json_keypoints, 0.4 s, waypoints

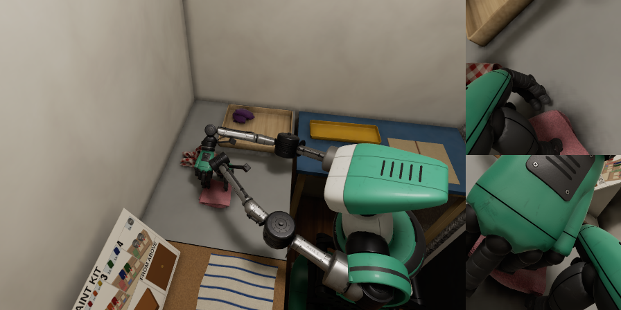R 678 -182 840, -1 20 -98, 0 98 20, 47, tips 15 16 124, 23 78 125, 6 77 125, -10 40 66, -22 40 59. L 594 -184 842, 0 20 -98, -2 98 20, 46, tips 15 -16 124, 24 -78 125, 6 -77 125, -10 -41 65, -22 -39 59. Base. Camera 415 575 1861, 14 -67 -73, -98 -20 0
{"right": {"points": [679.0, -205.9, 957.6, 678.2, -215.1, 833.5, 678.3, -149.8, 846.4], "thumb": [14.8, 15.9, 124.5], "index": [23.4, 77.7, 125.5], "middle": [6.0, 77.2, 125.3], "ring": [-9.8, 40.4, 65.8], "little": [-21.9, 39.7, 59.1]}, "left": {"points": [594.5, -207.3, 959.2, 593.5, -151.1, 848.2, 594.7, -216.0, 835.0], "thumb": [15.4, -16.2, 124.2], "index": [23.6, -77.5, 125.0], "middle": [6.3, -77.5, 125.3], "ring": [-9.9, -40.8, 65.4], "little": [-21.6, -39.4, 59.5]}, "base": [0.0, 0.0, 0.000]}

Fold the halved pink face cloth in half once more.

{"right": {"points": [679.2, -194.9, 988.9, 678.6, -215.6, 866.2, 678.6, -149.9, 872.9], "thumb": [14.7, 16.3, 124.4], "index": [23.8, 78.3, 124.9], "ring": [-9.8, 40.1, 65.6], "little": [-20.9, 38.6, 60.1]}, "left": {"points": [594.8, -192.2, 990.2, 593.3, -146.2, 874.5, 594.4, -212.4, 867.3], "thumb": [15.3, -16.4, 124.2], "index": [23.6, -77.4, 125.1], "middle": [6.3, -77.0, 124.9], "ring": [-10.0, -40.8, 65.0], "little": [-21.4, -38.8, 59.4]}}
